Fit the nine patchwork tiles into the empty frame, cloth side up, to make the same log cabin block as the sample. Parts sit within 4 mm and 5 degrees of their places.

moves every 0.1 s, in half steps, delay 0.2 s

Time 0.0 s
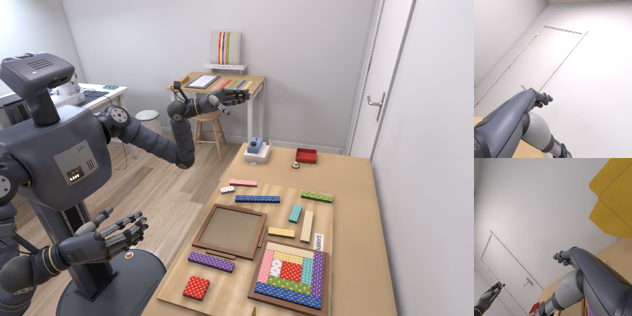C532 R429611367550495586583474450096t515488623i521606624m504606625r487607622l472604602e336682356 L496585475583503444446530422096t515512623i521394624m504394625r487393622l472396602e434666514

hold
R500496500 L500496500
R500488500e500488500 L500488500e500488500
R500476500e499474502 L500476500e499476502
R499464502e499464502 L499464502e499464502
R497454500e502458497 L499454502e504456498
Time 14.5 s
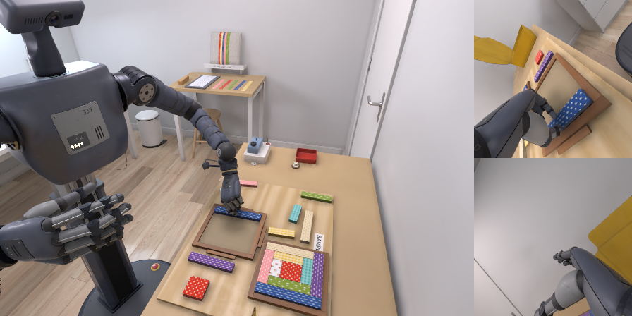C532 R444568333565495576572474436096t515488623i521606624m504606625r487607622l472604602e351639338 L493678441539592493529495596005t515467623i516439624m507455563r490457556l478458551e446615534

hold
L501506506t500502500i500499500m500500502r500501502l500501501
L501502506t500510501i500491501m500503505r500501503l501502506
L501496506t500516502i500486502m500501509r500502508l501502505
L500492503t500514501i500486501r500501505
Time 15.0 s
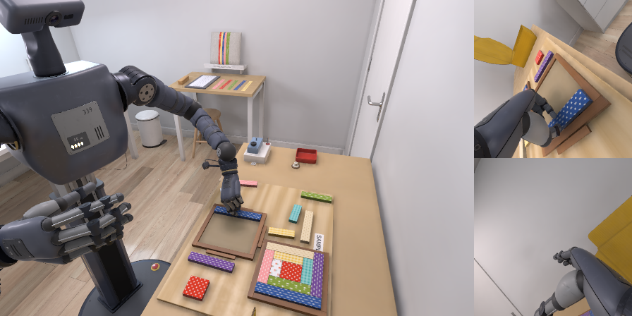C532 R444568333565495576572474436096t515488623i521606624m504606625r487607622l472604602e351639338 L493678442539592493529495596005t515467623i516438624m507455564r490457557l478459551e446615534

L500484500i499491501m500499506l500500502
L500480497i499497500r500500502l500500502
L497482493
L496486485498500499500i500501500r500500502l500500502
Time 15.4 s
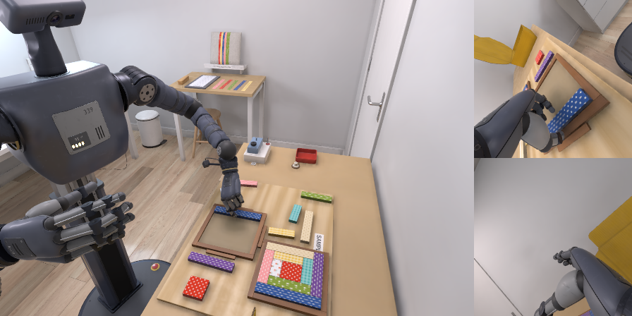C532 R445568333565495576572474436096t515488623i521606624m504606625r487607622l472604602e351639338 L493676442538592494529494596027t515482624i515423625m507456573r490459563l478461557e446613535

L489490465497500500500r500500502
L482492443496502502500
L475494418r500501501l501500501
L469496403497502500500e501572427
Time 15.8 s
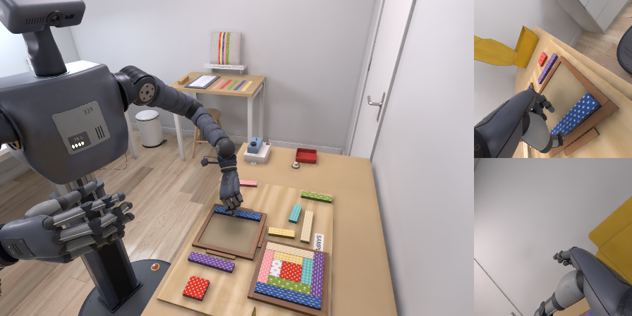C532 R445568333565495576572474436096t515488623i521606624m504606625r487607622l472604602e351639338 L491673437538592493529496596028t515483624i515424625m507456574r490459565l478461559e447618531

L466500397496502502500e498574417
L467506395496502502500e499564413
L469512396496502502500e496556410
L468514401494502501500e493548411
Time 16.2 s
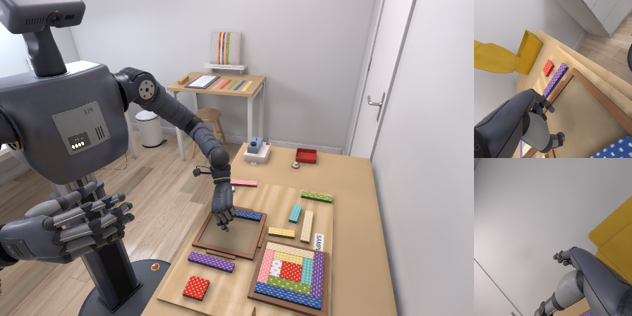C532 R444568333565495576572474436096t515488623i521606624m504606625r487607622l472604602e351639338 L485673416537592490530498595028t515483624i515424625m507456574r490460566l479461559e448633513

L470516412494502501500e492538423
L475516425496502502500e492528435
L483512448e493518455
L491508471497502500500e494510474
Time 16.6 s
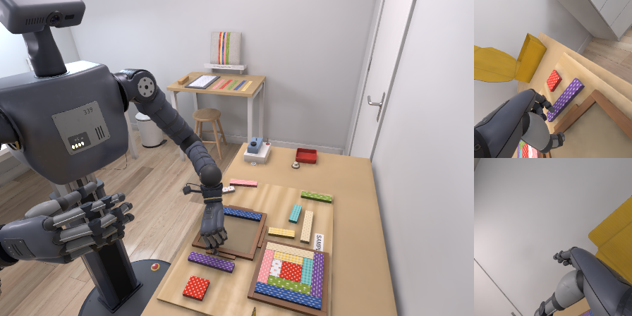C532 R444568333565495576572474436096t515488623i521606624m504606625r487607622l472604602e351639338 L478676395536592487532501595028t515483624i515424625m507456574r490460566l479461559e446641496

L495504489
hold
L500500500
hold
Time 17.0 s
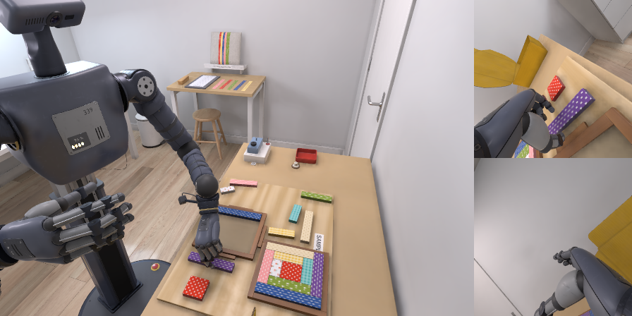C532 R444568333565495576572474436096t515488623i521606624m504606625r487607622l472604602e351639338 L476678389535593485533503594028t515483624i515424625m507456574r490460566l479461559e445643492

hold
hold
L501508498t500495500i500506500
L502516497498500499500
L501518498i500506500
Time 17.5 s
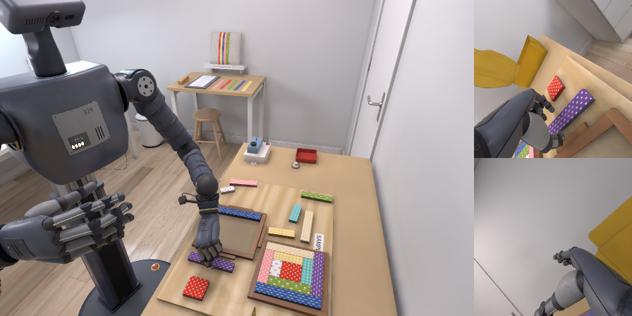C532 R444568333565495576572474436096t515488623i521606624m504606625r487607622l472604602e351639338 L476679389535593485533503594027t515482624i515425626m507456574r490460566l479461559e445643492

L500516500t500496500i500506500
L500510500i500506500
Lt500497500i500506500
Lt500496500i501506500
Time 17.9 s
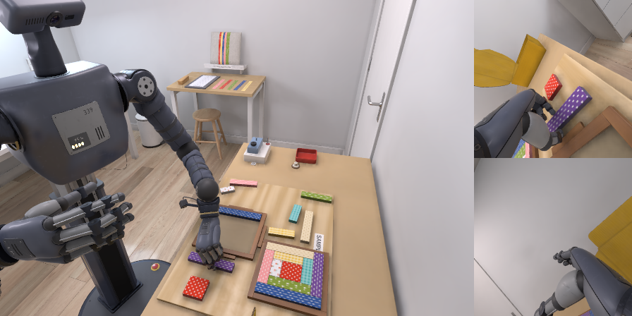C532 R444568333565495576572474436096t515488623i521606624m504606625r487607622l472604602e351639338 L477682389535592484533503594017t515476624i515432626m507456574r490460566l479461559e444643492

Lt500498500i500504499
L499494502t500493498i501508497m500500498r500500498l500500499
L499484502t501488497i502512496m500500497r500500497l500500497
L499468502500496500500m500500497
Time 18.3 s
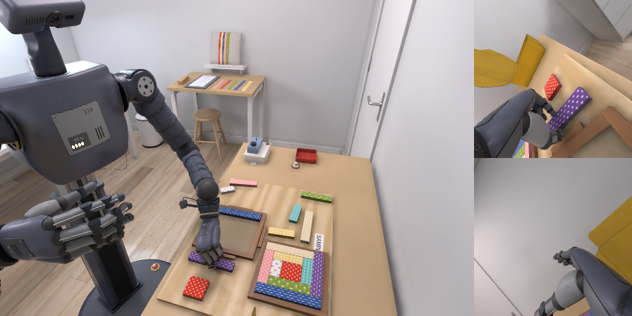C532 R444568333565495576572474436096t515488623i521606624m504606625r487607622l472604602e351639338 L476681389535592485533503594015t515476624i515435625m507456574r490460566l479461559e444643492

L499456504500490500500t501487497i502512497m500500497r500500497l501500497
L499456509503482500500m500500497r500500497l501499498
L495462516503472500500m500500497l501499498
L495470524503466500500m500500497r500500497l500500498
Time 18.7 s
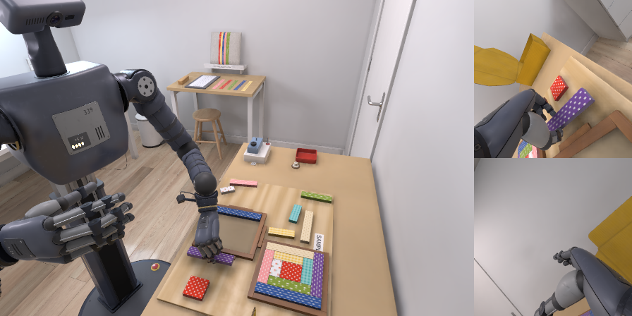C532 R445568333565495576572474436096t515488623i521606624m504606625r487607622l472604602e351639338 L476673390536592488526503597014t515475624i516436625m507456570r490460562l479460556e444643492

L495478531503462500500
L494486533503462500500m500500497r500499497l500500498
L495494534503462500500
L497498532503462500500m500500497l500499498e444514492
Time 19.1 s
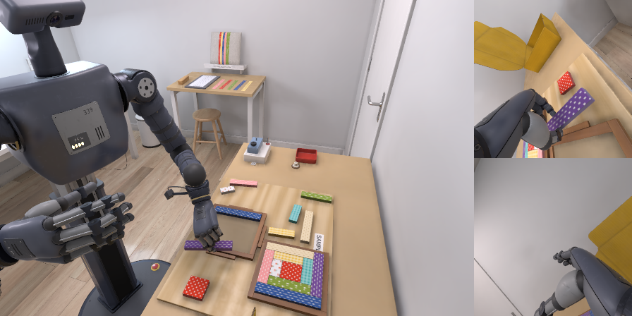C532 R444568333565495576572474436096t515488623i521606624m504606625r487607622l472604602e351639338 L475668397538592500499501600014t515475624i516436625m507456567r490460559l479460553e435646492

L495500531503462500500r499499498
L495500531504464501500
L497500532504464501500t502488497m500499499r500499499l500499499
L498500533504462501500e465506490
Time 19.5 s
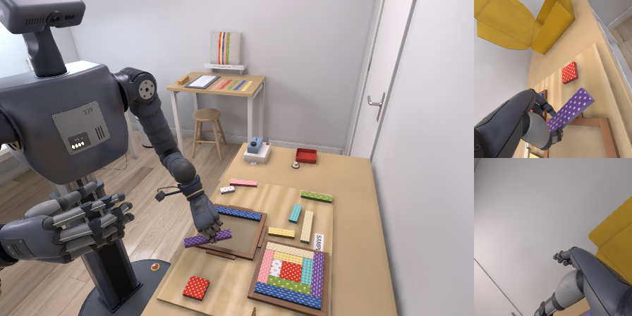C532 R444568333565495576572474436096t515488623i521606624m504606625r487607622l472604602e351639338 L474668404536592512471499596014t515475624i516436625m507456564r490459556l478459551e423649491

L495500534504462501500r500498499e484502498
L497498532503462500500e487500498
L497500532502462501500e491500499
L497500532503462502500e498500499
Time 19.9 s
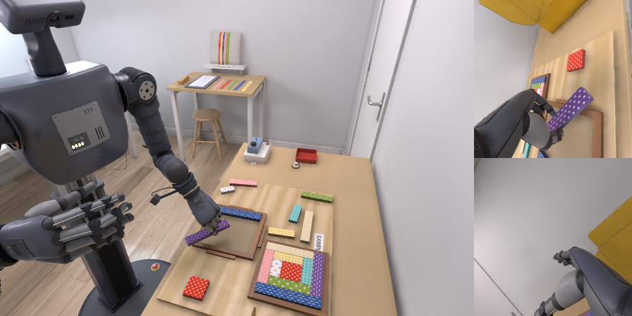C532 R445568333565495576572474436096t515488623i521606624m504606625r487607622l472604602e351639338 L474668412530592524445497583015t516475624i516435625m507455563r490457556l478458551e418650490

L498500533503464502500e496502495
L498502533503464502500e501500498
L498508533503462502500e503500500
L498512533502462501500e498500499
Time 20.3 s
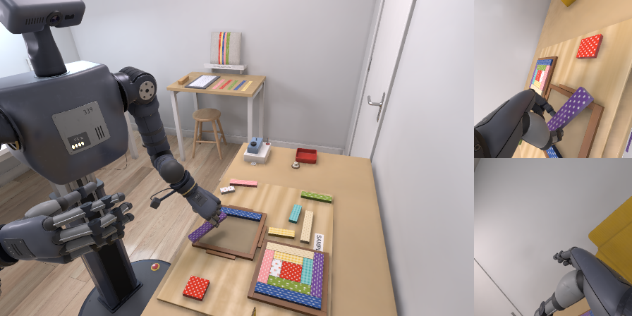C532 R444568333565495576572474436096t515488623i521606624m504606625r487607622l472604602e351639338 L473668420521592532424494565015t516475624i516435625m507455563r490457555l478458551e417650490

L498518533500464503500e505500504
L498520530502466504500e503500500
L500520524503468502500
L500516517502476501500
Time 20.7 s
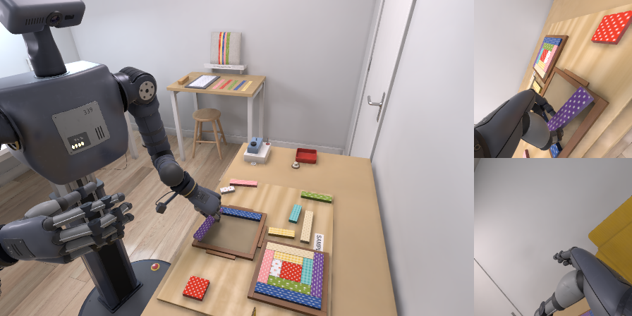C532 R444568333565495576572474436096t515488623i521606624m504606625r487607622l472604602e351639338 L472672427509592538409492541015t516475624i516435625m507455563r490457555l478458551e418650490

L500510510500486500500
L499504504500494500500
L499502502
hold
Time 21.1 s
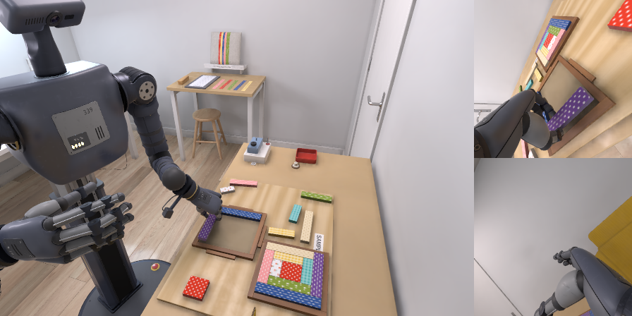C532 R444568333565495576572474436096t515488623i521606624m504606625r487607622l472604602e351639338 L472674429504592539405492529015t516475624i516435625m507455563r490457555l478458551e415650489

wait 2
L503502500498500503500
L503506500494502505500
L503512500
L500518503497500500500
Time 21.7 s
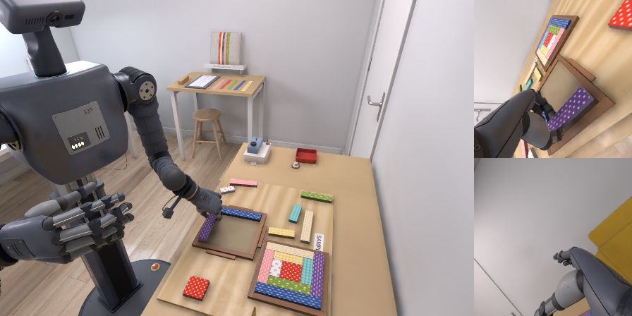C532 R444568333565495576572474436096t515488623i521606624m504606625r487607622l472604602e351639338 L472675429503593538405491530015t516475624i516435625m507455563r490457555l478458551e415650489

L501516506
L503508510
L503508507
L499510504
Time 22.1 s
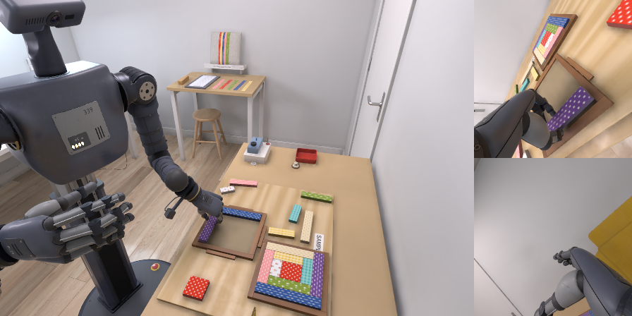C532 R444568333565495576572474436096t515488623i521606624m504606625r487607622l472604602e351639338 L472678430502593536405490530015t516475624i516435625m507455563r490457555l478458551e414650491

L495508504
L492504501
hold
L497500500
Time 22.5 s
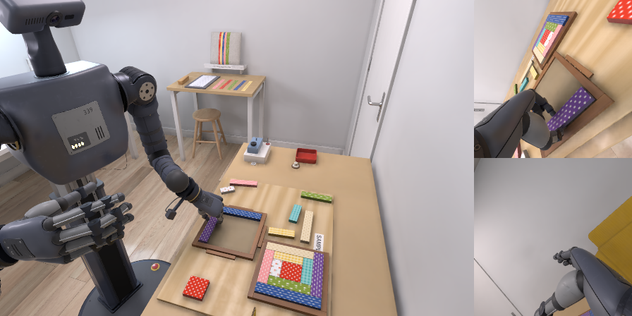C532 R444568333565495576572474436096t515488623i521606624m504606625r487607622l472604602e351639338 L472680431502593536405490530015t516475624i516435625m507455563r490457555l478458551e413649492

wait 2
Lt500494499i501506498
L500500500t501500500i500501500
Lt500502500i500499500
L502496501t500503500i500498500
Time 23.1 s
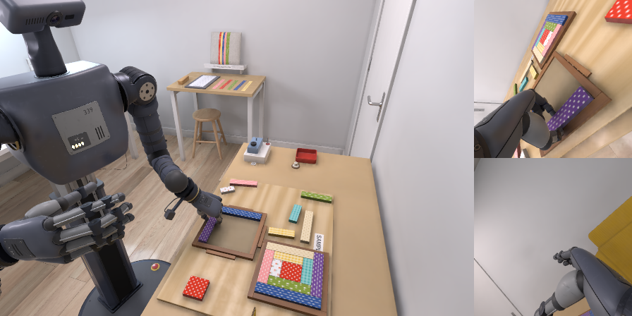C532 R445568333565495576572474436096t515488623i521606624m504606625r487607622l472604602e351639338 L471680431502593536405490530015t516475624i515434626m507455563r490457555l478458551e413649492

L502486501t500504500i500497500
L502476501t500508500i500490500m500501503r500501502l500501501
L504464501497496500500t500505500i500491500m500501507r500504504l501503503
L512456504497492500500m500502507r500501505l501502505
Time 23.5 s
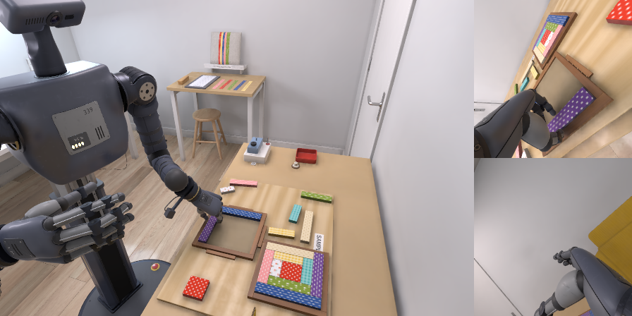C532 R444568333565495576572474436096t515488623i521606624m504606625r487607622l472604602e351639338 L472677431502593536405490530022t516480624i515429626m507455564r490457556l478459551e414649491

L529458511493482500500i500499500m499500506r500501503
L547466517487474501500m499500505r500500506l500500502
L564478524484468501500l500499503e528502481
L576486528484466498500m500500502r500500504e546498494
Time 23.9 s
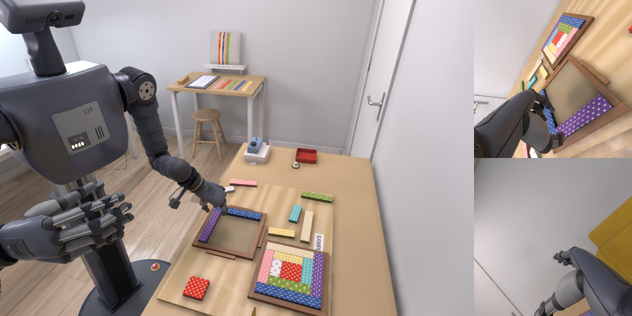C532 R444568333565495576572474436096t515488623i521606624m504606625r487607622l472604602e351639338 L477669433498595530402492519028t516483624i515424626m506456572r490459561l479461556e416650487

L581494531484466498500r500500502l500500503e552494503
L581496531484466498500t499500501e541496498
L581498531484466495500
L578498529485466494500
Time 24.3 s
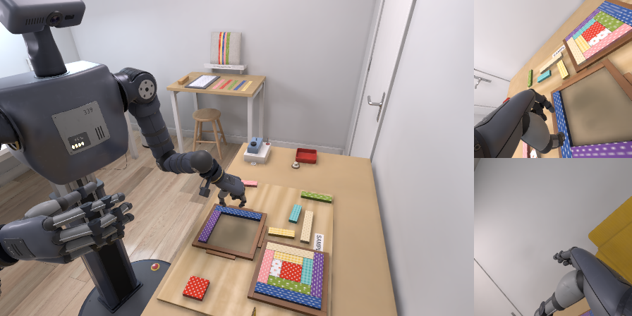C532 R445568333565495576572474436096t515488623i521606624m504606625r487607622l472604602e351639338 L494667439492598517400493494028t516483624i515424626m506457574r490460566l478461559e426650486

L578500529486466492500
L579500530484466491500
L578500532485466489500
L577500531487466491500
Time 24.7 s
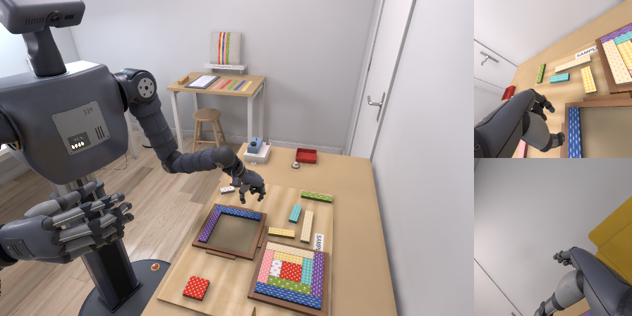C532 R444568333565495576572474436096t515488623i521606624m504606625r487607622l472604602e351639338 L512667444494600503405495469028t515483625i515424626m506457574r490460566l478461559e432649481

L576500528488466489500e540490489
L576498528487466488500e542486496
L577498531488466486500e540486489
L575500529489466487500
